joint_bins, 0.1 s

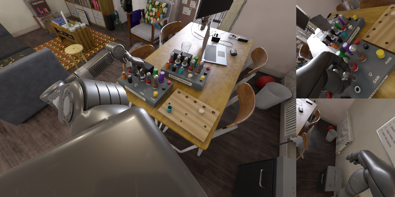R joints 114 38 -75 76 -102 94 -143, 552 -228 1336, 0 0 -100, 100 0 0, 96, tips 15 -12 123, 21 106 124, 4 106 125, -13 107 122, -28 104 102. L joints -39 48 51 107 72 -65 -18, 275 563 933, 0 -1 -100, -100 0 0, 12, tips 16 -35 123, 24 -61 125, 7 -62 125, -10 -43 56, -22 -42 51. Torso joints 369. Base. Head 58 54. Camera 30 63 1451, 31 49 -81, 85 -53 0

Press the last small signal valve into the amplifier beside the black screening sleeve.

128 128 128 128 128 128 128 255 128 128 128 128 128 128 128 128 128 128 128 128 128 128 128 130 126 124 119 130 133 118 0 128 128 128 128 128 128 128 128 128 128 128 128 128 128 128 128 128 128 128 128 128
